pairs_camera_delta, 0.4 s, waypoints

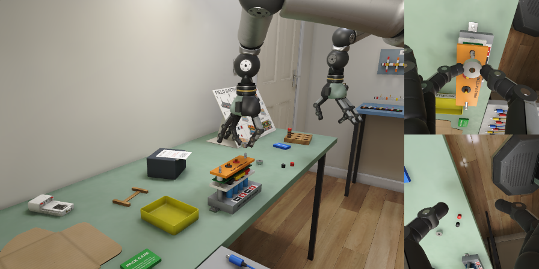R 514 -61 1128, 1 96 28, 65 20 -74, 62, tips 0 -41 138, 23 102 129, 0 39 140, -23 101 131. L 135 21 889, 1 97 26, 81 14 -57, 21, tips 0 21 144, 23 -84 143, 0 -17 146, -23 -79 145. Base. Camera 428, -1 -96 -27

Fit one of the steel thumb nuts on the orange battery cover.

R: position x=+0 y=+0 z=+0 rotation rx=+0.4 ry=-0.1 rz=+0.6 grip=+1 thumb thumb_x=+0 thumb_y=+0 thumb_z=+0 index index_x=+0 index_y=+0 index_z=+0 middle middle_x=+0 middle_y=+1 middle_z=+0 ring ring_x=+0 ring_y=+2 ring_z=-2 | L: position x=+4 y=+0 z=+3 rotation rx=+0.0 ry=-4.7 rz=-1.3 grip=-14 thumb thumb_x=+0 thumb_y=-12 thumb_z=-5 index index_x=+0 index_y=-6 index_z=-4 middle middle_x=+0 middle_y=+18 middle_z=-7 ring ring_x=+0 ring_y=-1 ring_z=+0 | base forward=+0 left=+0 turn_left=+0.0
